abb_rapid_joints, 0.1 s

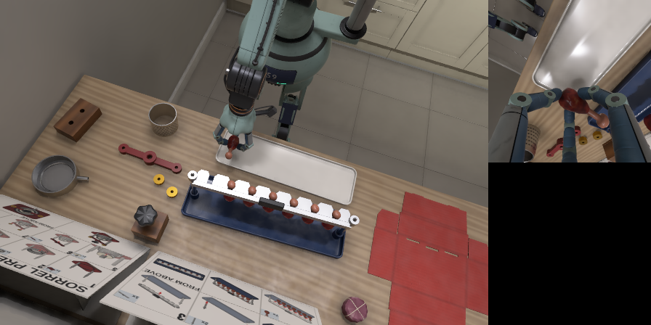R joints 6 21 119 -3 29 -4, 419 -51 66, 6 -4 -100, 100 1 6, 28, tips 0 -22 144, 20 11 145, -19 11 144. Torso joints 280. Base. Camera 908 41 910, -46 -5 -89, -27 96 9
MoveAbsJ [5.5,20.9,118.9,-2.5,29.2,-3.9], vmax, fine, tool0;
g_MoveTo 27.8;
Set_thumb [0.0,-21.5,144.3];
Set_index [19.6,11.1,144.6];
Set_middle [-18.9,10.5,144.4];
Set_torso [280.0];
Set_base [0.0,0.0,0.0];

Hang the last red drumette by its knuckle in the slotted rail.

MoveAbsJ [5.9,18.7,123.9,-1.7,17.0,-4.2], vmax, fine, tool0;
g_MoveTo 13.0;
Set_thumb [0.0,6.2,127.5];
Set_index [-17.2,-9.1,115.7];
Set_middle [17.1,-9.5,116.4];
Set_base [0.1,-0.1,0.0];
